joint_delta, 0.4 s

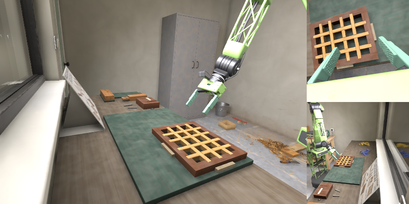R joints 17 27 137 113 30 24, 696 -82 140, 55 32 -78, 50 -87 -1, 104. Torso joints 627. Base. Camera 859 613 365, 5 -96 -29, -100 -6 5

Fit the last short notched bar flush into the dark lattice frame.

done
